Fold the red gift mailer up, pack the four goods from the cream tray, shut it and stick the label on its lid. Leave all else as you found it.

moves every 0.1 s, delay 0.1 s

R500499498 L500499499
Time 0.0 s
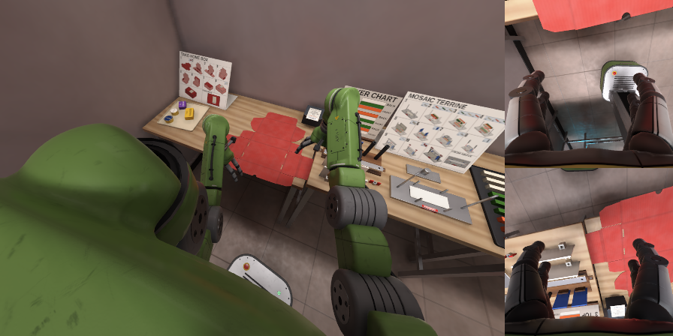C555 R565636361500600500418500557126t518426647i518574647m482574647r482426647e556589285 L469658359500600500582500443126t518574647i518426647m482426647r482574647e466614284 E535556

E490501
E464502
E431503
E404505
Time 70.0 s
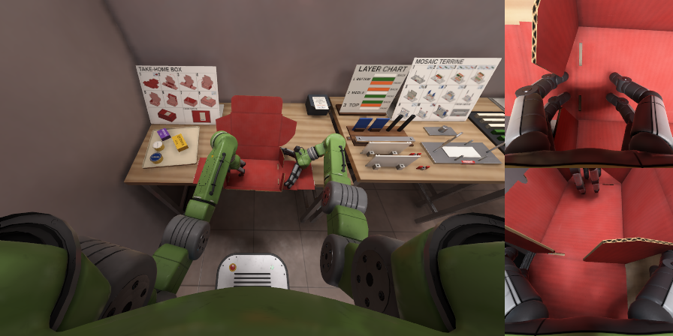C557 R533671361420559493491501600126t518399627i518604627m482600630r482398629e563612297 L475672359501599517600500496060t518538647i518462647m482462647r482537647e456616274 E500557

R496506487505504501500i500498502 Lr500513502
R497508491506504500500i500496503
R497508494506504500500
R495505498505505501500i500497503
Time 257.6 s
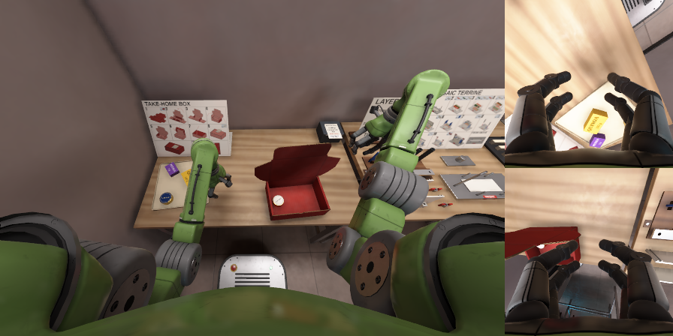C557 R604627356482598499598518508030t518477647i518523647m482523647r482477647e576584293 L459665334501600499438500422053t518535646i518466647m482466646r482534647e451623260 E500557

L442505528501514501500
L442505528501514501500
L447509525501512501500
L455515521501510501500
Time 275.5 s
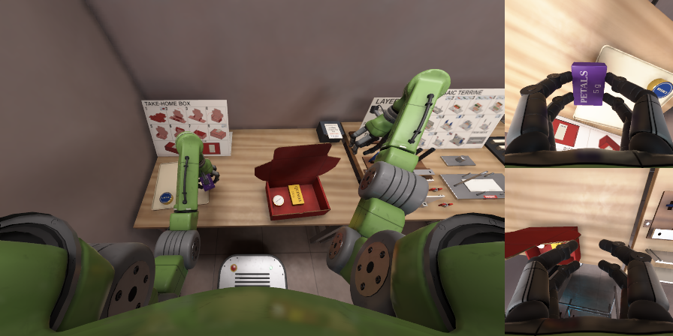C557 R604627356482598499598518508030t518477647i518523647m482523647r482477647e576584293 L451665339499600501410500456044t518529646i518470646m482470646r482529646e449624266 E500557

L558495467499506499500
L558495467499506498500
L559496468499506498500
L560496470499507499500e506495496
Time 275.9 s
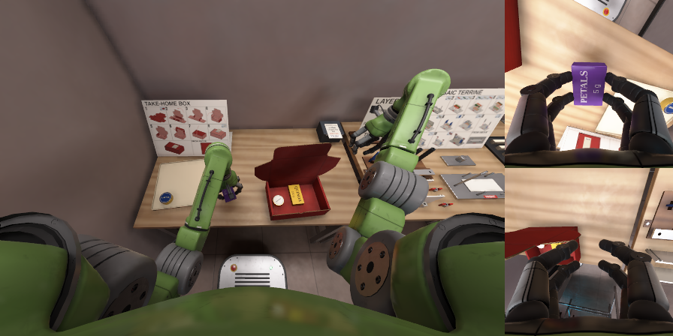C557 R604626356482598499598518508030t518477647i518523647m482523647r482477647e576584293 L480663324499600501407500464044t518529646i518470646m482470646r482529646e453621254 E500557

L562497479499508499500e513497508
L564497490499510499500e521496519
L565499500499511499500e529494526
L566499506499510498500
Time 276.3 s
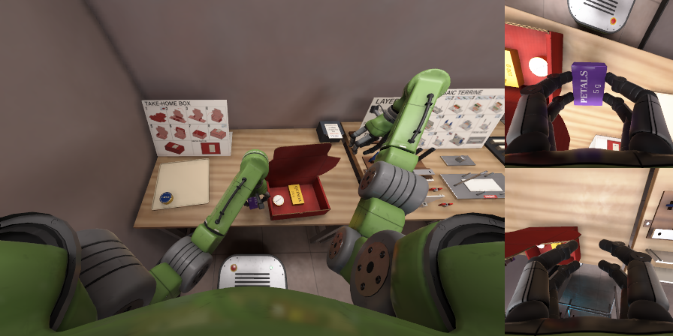C557 R604626357483598499598517508030t518477647i518523647m482523647r482477647e576584293 L504662319499600500403499476044t518529646i518470646m482470646r482529646e458620258 E500557

L564499509500508498500
L562499511500506499500
L561499512500504499500
L558500513501503498500
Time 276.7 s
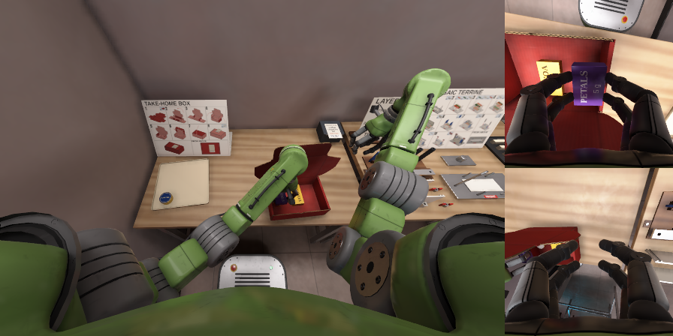C557 R604626356483598499598517508030t518477647i518523647m482523647r482477647e576584293 L531662323498600499401498487044t518529646i518470646m482470646r482529646e475616270 E500557

L548509511
L535520507501502498500
L518531503
L505536500
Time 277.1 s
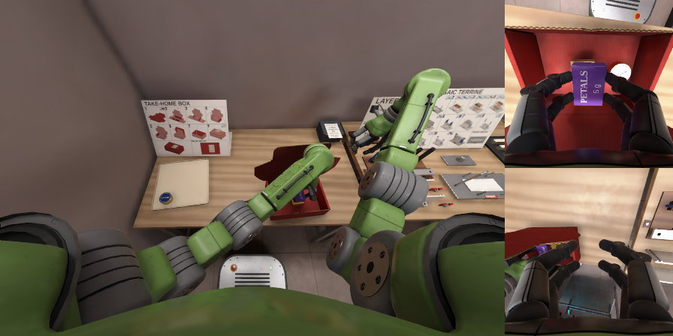C557 R603626356483598499598518508030t518477647i518523647m482523647r482477647e575584292 L550669328499600499401499490044t518529646i518470646m482470646r482529646e490611279 E500557

L499530499
L498520499
L498510499
L499503499
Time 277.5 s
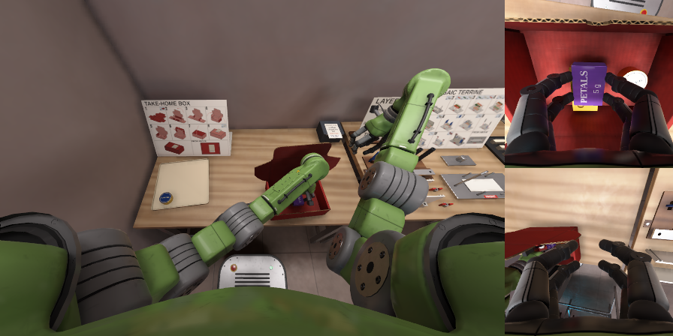C557 R603626356483598499598517508030t518477647i518523647m482523647r482477647e576584293 L551680328500600499400500490044t518529646i518470646m482470646r482529646e491615279 E500557

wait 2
Lt500490498i500515497m500514497r500485497
Lt500497499i500505499m500505499r500495499
Lt500501500i500499500m500499500r500501500
Lt500501500i500499500m500499500r500501500
Lt500501500i500498500m500499500r500501500
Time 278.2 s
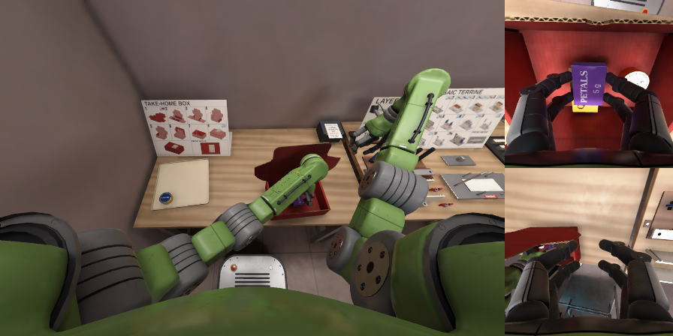C557 R603626356482598499598518508030t518477647i518523647m482523647r482477647e576584293 L551681328500600500400500490047t518531646i518468646m482468646r482531647e490615279 E500557

Lt500502500i500498500m500498500r500502500
Lt500506500i500495500m500495500r500506500
Lt500507500i500494500m500493500r500507500
Lt500505500i500496500m500495500r500505500
hold
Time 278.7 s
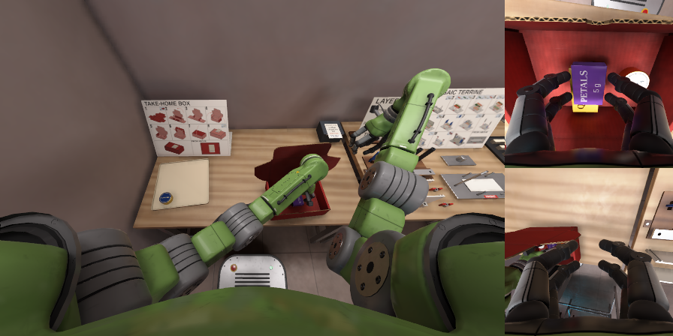C557 R603626356482598499598518508030t518477647i518523647m482523647r482477647e576584293 L551681328500600500400500490057t518536646i518464646m482464646r482536647e490615279 E500557

Li500499500
hold
L499496499
L499477499e501497501
L497457498e500492501
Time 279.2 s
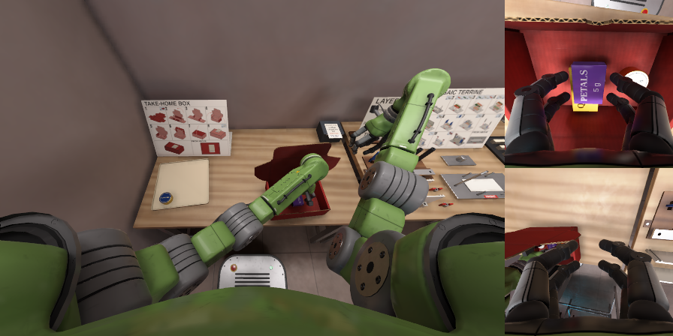C557 R603626356482598499598518508030t518477647i518523647m482523647r482477647e576584293 L551679328500600500400500490061t518538646i518462646m482461646r482538647e490615279 E500557

L485456495
L470466492
L453482488
L441493486
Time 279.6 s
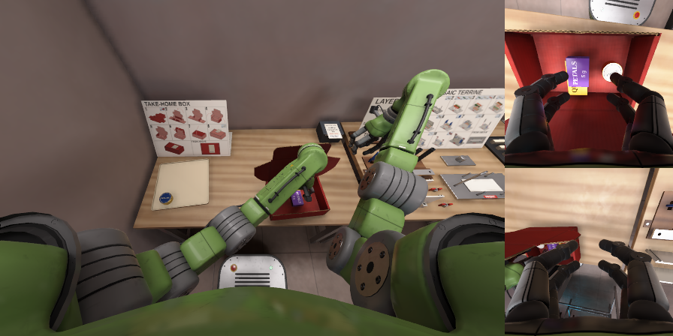C557 R603627356482598499598518508030t518477647i518523647m482523647r482477647e576584293 L542663326501600501400501490061t518538646i518462646m482461646r482538647e485614277 E500557

L435499485
L435500485
L436501487
L435501490
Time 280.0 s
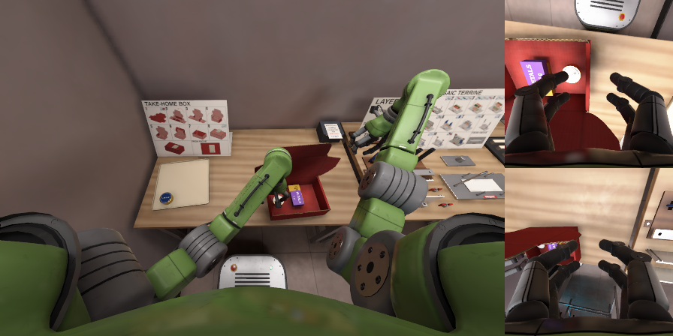C557 R604627356482598499598518508030t518477647i518523647m482523647r482477647e576584293 L515662320502600501401502490061t518538646i518462646m482461646r482538647e467619265 E500557

L434501494
L434502497
L434503501
L434504505
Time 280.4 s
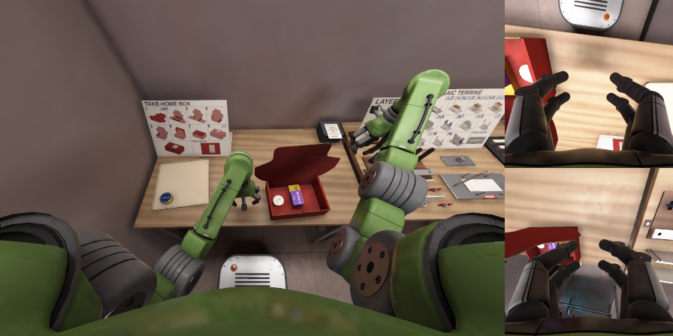C557 R604627356482598499598518508030t518477647i518523647m482523647r482477647e576584293 L487663318502600500401502490061t518538646i518462646m482461646r482538647e453621253 E500557

L434505507
L434506508
L435505508
L435505508
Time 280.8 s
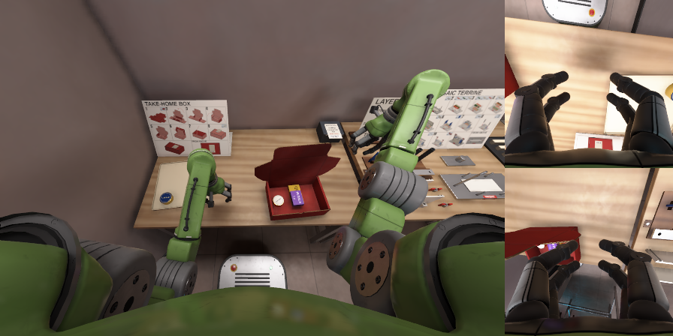C557 R604627357482598499598518508030t518477647i518523647m482523647r482477647e576584293 L459665322502600500401502490061t518538646i518462646m482461646r482538647e450623248 E500557

L434505508
L434505508
L434504508
L434504508
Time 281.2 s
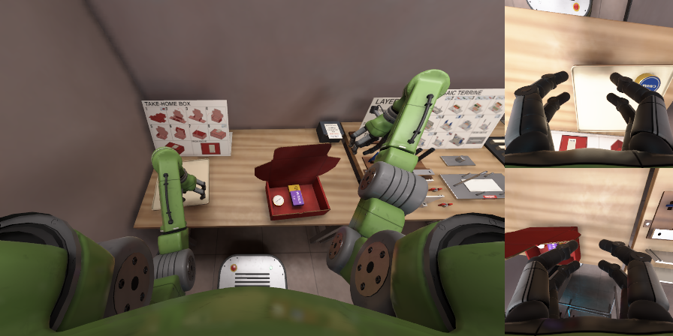C557 R604627356482598499598518508030t518477647i518523647m482523647r482477647e576584293 L431667326502600499401502490061t518538646i518462646m482461646r482538647e448625253 E500557

L434505508
L436506507
L444510506
L455515505
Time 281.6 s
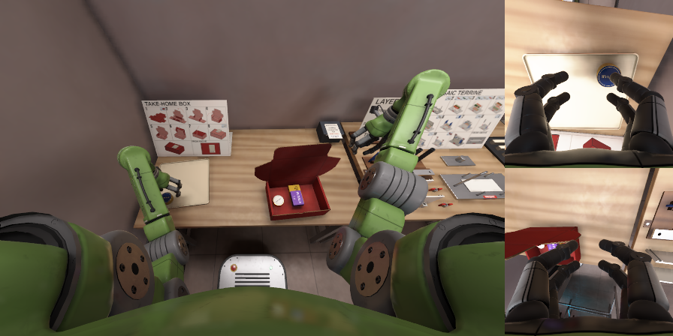C557 R604627356483598499598518508030t518477647i518523647m482523647r482477647e577584293 L404670329502600499401502490061t518538646i518462646m482461646r482538647e441626263 E500557

L473511502
hold
hold
hold
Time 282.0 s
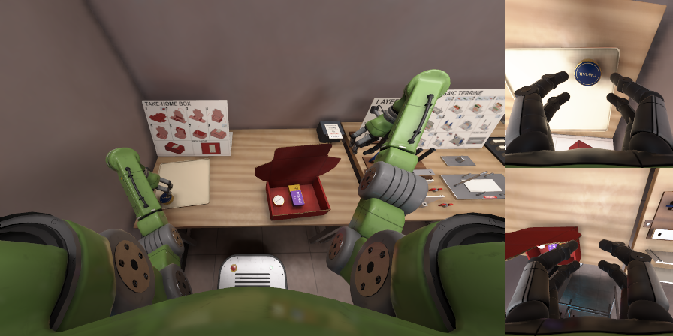C557 R604627356483598499598517508030t518477647i518523647m482523647r482477647e577584293 L395674331501600500400501490061t518538646i518462646m482461646r482538647e436628268 E500557

hold
hold
hold
L500501500
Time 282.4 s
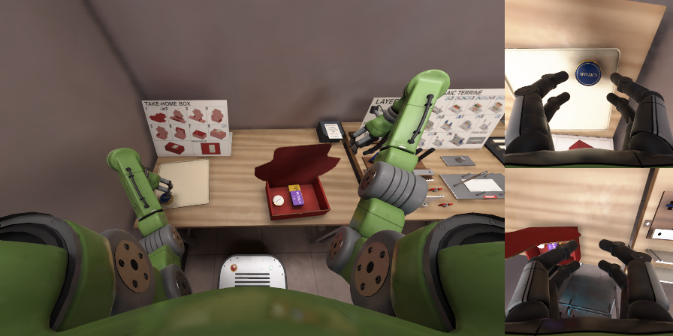C557 R604627356483598499598518508030t518477647i518523647m482523647r482477647e577584293 L395674331500600500400500490061t518539646i518462646m482461646r482538647e436628268 E500557

hold
hold
hold
L500508500t500505500i500495500m500495500r500505500
L501518501
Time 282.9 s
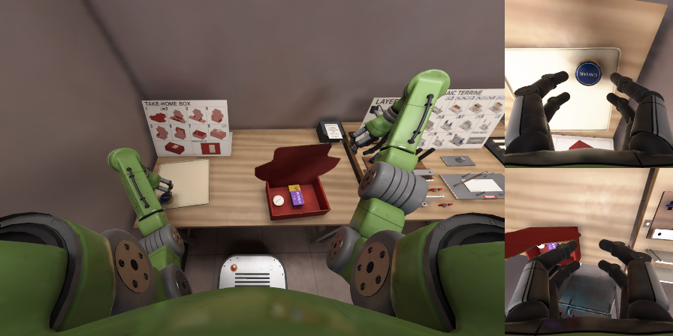C557 R604627356483598499598518508030t518477647i518523647m482523647r482477647e577584293 L395674331500600500400500490061t518538646i518462646m482461646r482538647e436628268 E500557

L501521501
L500520500
L500519499
L500518498
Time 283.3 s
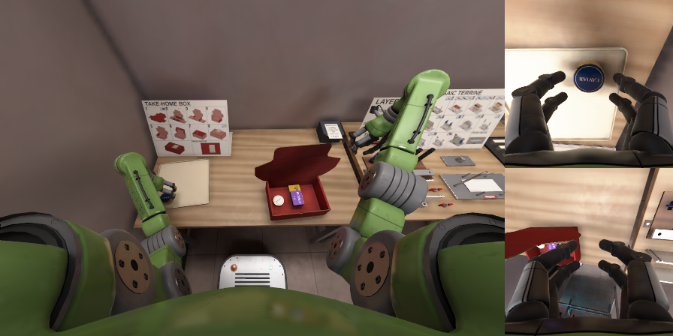C557 R604627356483598499598518508030t518477647i518523647m482523647r482477647e577584293 L395683331501600499400501490070t518543646i518457646m482457646r482543647e436631267 E500557

L500511499
hold
hold
hold
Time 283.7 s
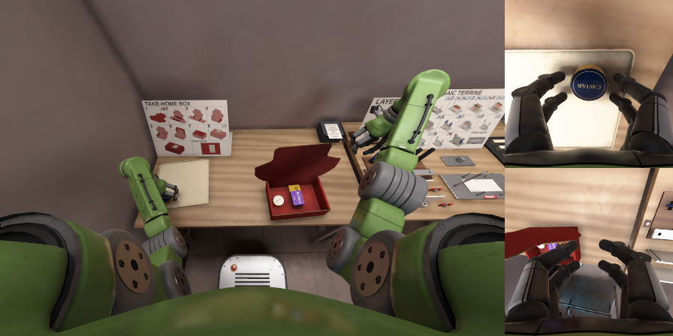C557 R604627356483598499598518508030t518477647i518523647m482523647r482477647e577584293 L395688331500600500400500490070t518543646i518457646m482457646r482543646e436632267 E500557

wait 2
L500499498
hold
L499499499
hold
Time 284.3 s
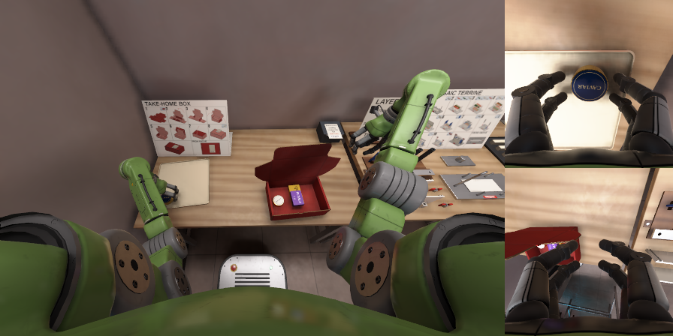C557 R604627356483598499598518508030t518477647i518523647m482523647r482477647e577584293 L395688331500600500400500490070t518543646i518457646m482457646r482543646e437632267 E500557

hold
Lt500497500i500503500m500503500r500497500
Lt500495500i500505500m500506500r500495500
Lt500495500i500505500
Lt500495500i500505500m500505500r500495500
Lt500495500i500505500m500505500r500495500
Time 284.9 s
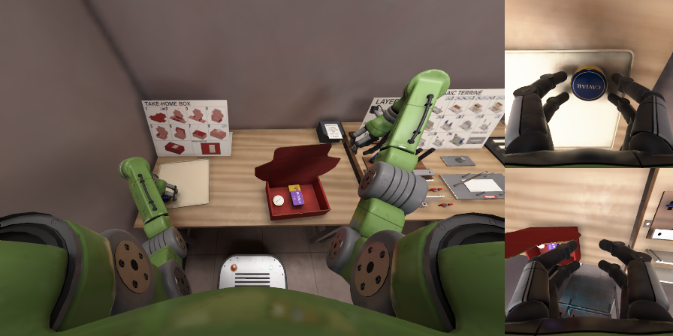C557 R604627356483598499598518508030t518477647i518523647m482523647r482477647e577584293 L395687331500600500400500490063t518539646i518461646m482461646r482539647e436632267 E500557

Lt500495500i500505500m500505500r500495500
Lt500495500i500505500m500505500r500495500
Lt500495500i500505500m500504500r500495500
Lt500495500i500505500m500504500r500495500
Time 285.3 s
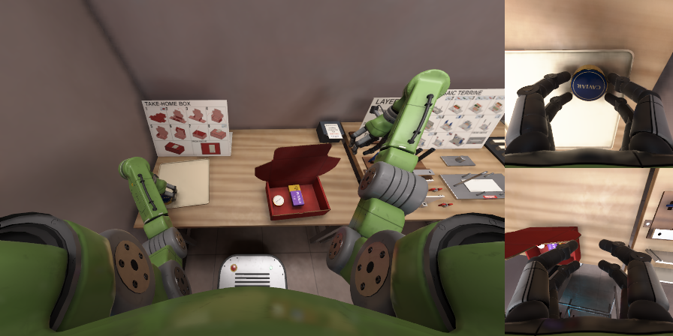C557 R604627356483598499598518508030t518477647i518523647m482523647r482477647e577584293 L395687331500600500400500490052t518534646i518466646m482466646r482534647e436632267 E500557

Lt500500501i500505500m500504500r500495500
Lt500501500i500499500m500504500r500495500
Li500499500m500504501r500495500
Li500499500m500504501r500499500
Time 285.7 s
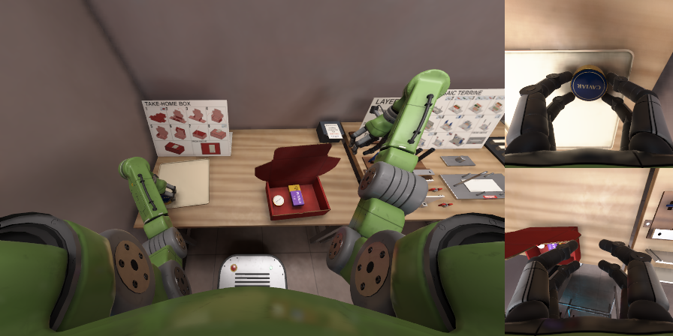C557 R604627356483598499598518508030t518477647i518523647m482523647r482477647e577584293 L395687331500600500400500490048t518532647i518468647m482470646r482529647e436632267 E500557

Lm500504500
Lt500497499i500504499r500496499
Lt500491499i500512498m500511497r500487497
Lt500486497i500520495m500518494r500480494
Lt500486496i500521494m500520493r500479493
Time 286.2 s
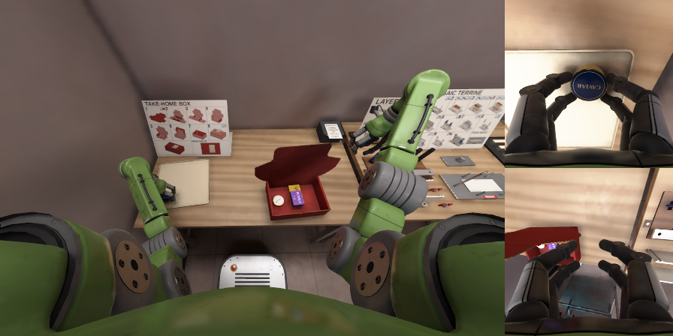C557 R604627356483598499598518508030t518477647i518523647m482523647r482477647e577584293 L395687331500600500400500490046t518531646i518469646m482474647r482526646e436632267 E500557

hold
hold
Lr500482494
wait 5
L500496499
L500480499
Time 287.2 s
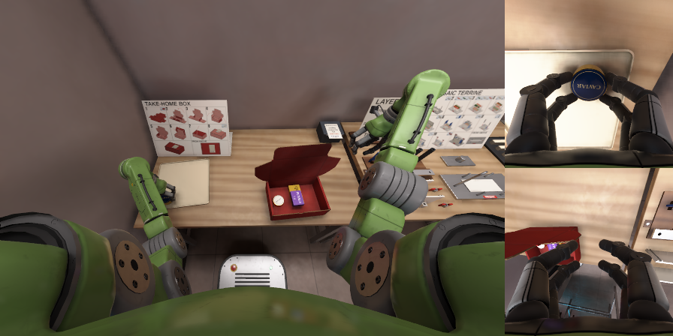C557 R604627356483598499598517508030t518477647i518523647m482523647r482477647e577584293 L395688331500600500400500490045t519530646i518469646m482475646r482525646e437632267 E500557

L503464500500499500500e499493504
L516458503500495500500
L532462506500490500500
L548472510500485500500
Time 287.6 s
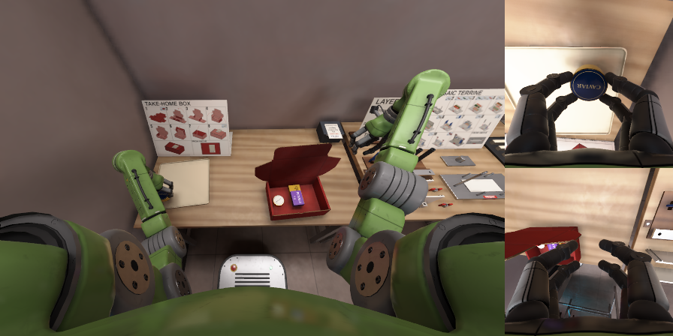C557 R604627356483598499598517508030t518477647i518523647m482523647r482477647e577584293 L398675332500600500401500487045t519530646i518469646m482475646r482525646e437629267 E500557

L560482512500481499500
L565487512500480499500
L565488510499480499500
L566490503500480498500
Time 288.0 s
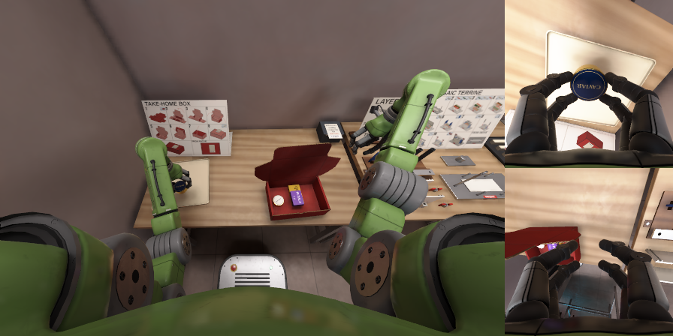C557 R604627356483598499598518508030t518477647i518523647m482523647r482477647e576584293 L422666337499600500408499462045t519530646i518469646m482475646r482525646e444624265 E500557

L566492495500480498500
L566495486500481498500e512494486
L564498480500482499500
L564500477500483499500
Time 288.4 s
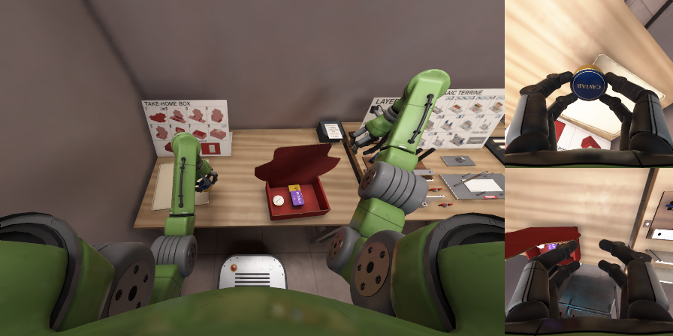C557 R604627356483598499598517508030t518477647i518523647m482523647r482477647e576584293 L451662336499600500423500436045t519530646i518469646m482475646r482525646e450619260 E500557

L563500476500483498500
L563500476500482498500
L564500478499480499500i501520495m501517495
L565499483499477499500e513493509
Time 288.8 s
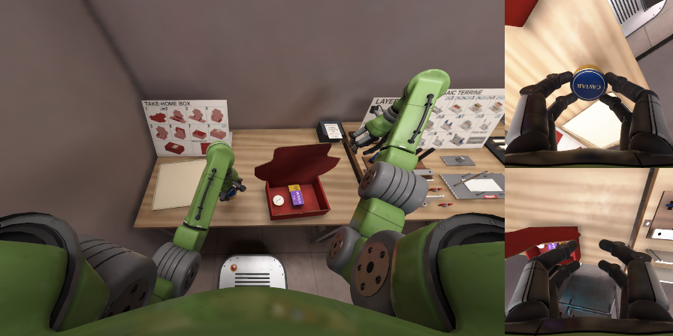C557 R604627356482598499598518508030t518477647i518523647m482523647r482477647e576584293 L478662326499600501442500419045t519530646i518469646m482475646r482525646e453616255 E500557

L566499488500473498500e519497516
L567499493500471498500e525496520
L566499497500473498500e531493523
L565499502500480499500e536490525
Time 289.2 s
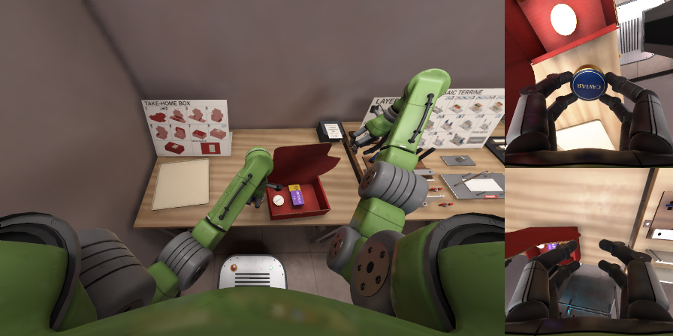C557 R604626356483598499598517508030t518477647i518523647m482523647r482477647e576584293 L507662321499600500477500403045t519530646i518469646m482475646r482525646e461613261 E500557

L563499505500487499500e540489526
L562498509501491498500
L562498511501493498500
L562498511501495498500
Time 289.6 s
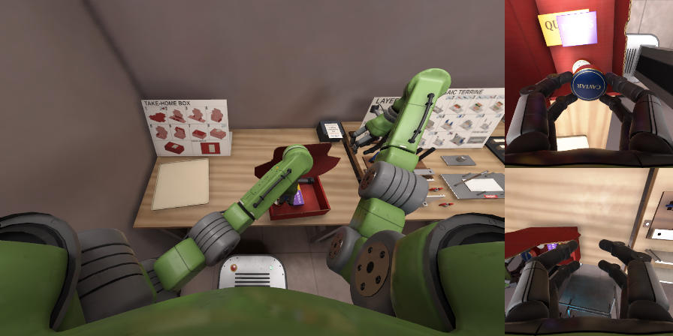C557 R604626356483598499598517508030t518477647i518523647m482523647r482477647e576584293 L534662323498600500500500400045t519530646i518469646m482475646r482525646e478608272 E500557

L561499511501495498500
L558502511501495498500
L551508509501496498500
L530522505501497498500
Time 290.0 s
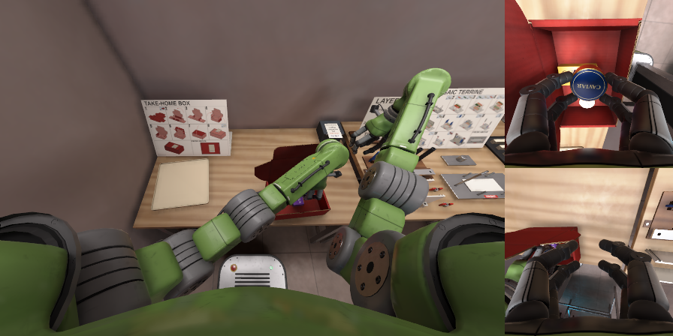C557 R603626356483598499598517508030t518477647i518523647m482523647r482477647e576584292 L561663329498600499508499400045t519530646i518469646m482475646r482525646e499597283 E500557

L510535501
L500542499
L498540499
L499532499
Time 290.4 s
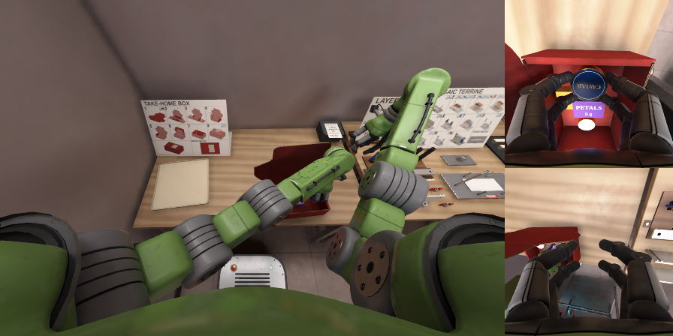C557 R603626356483598499598518508030t518477647i518523647m482523647r482477647e575584292 L568677330499600499510499401045t519530646i518469646m482475646r482525646e507597287 E500557

L500520499t499487497i501520495m501517495r501482495
L500509499i501520495m501517495r501482495
Li501520495m501517495r501482495
Li501520494m501517495r501482494
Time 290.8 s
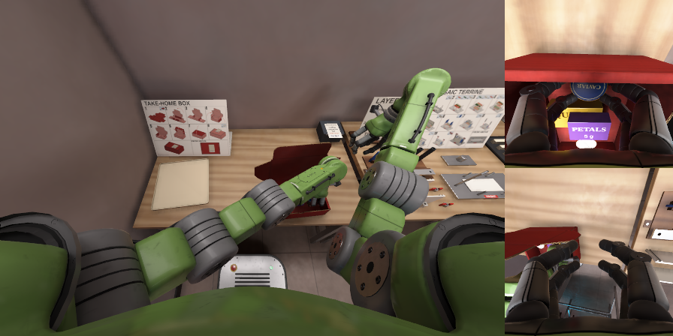C557 R603626356482598499598518508030t518477647i518523647m482523647r482477647e576584292 L569687330500600499511499401045t519530646i518469646m482475646r482525646e509598288 E500557

Li501520494m501517495r501482494
Li501520494m501517495r501482494
Li501520494m501517495r501482494
L497499498i501520494m501517495r501482494
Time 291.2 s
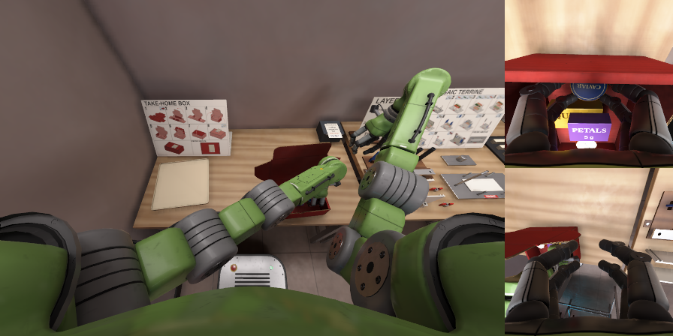C557 R603626356483598499598518508030t518477647i518523647m482523647r482477647e576584293 L569687330500600500510500401045t519530646i518469646m482475646r482525646e509599288 E500557

Li501520494m501517495r501482494
Li501520494m501517495r501482494
L498498499i501520494m501517495r501482494
Li501520494m501517495r501482494
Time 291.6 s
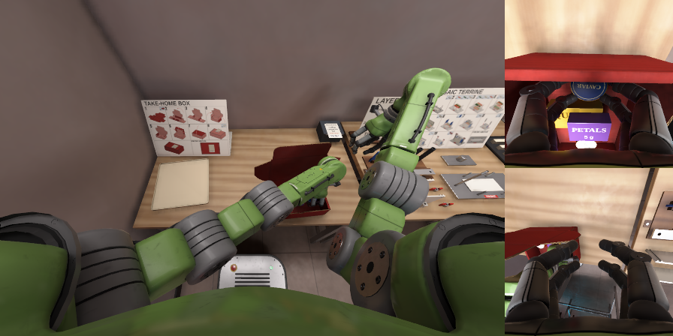C557 R603626356482598499598518508030t518477647i518523647m482523647r482477647e576584293 L568687330500600500510500401045t519530646i518470646m482475646r482525646e508599288 E500557

Li501520494m501517495r501482494
Lt500493499i501510498m501509498r501491498
Lt500499500i500501500m500501500r500499500
Lt500501500i500499500m500499500r500501500
Lt500502500i500499500m500498500r500501500
Lt500502500i500498500m500498500r500502500
Lt500502500i500498500m500498500r500502500
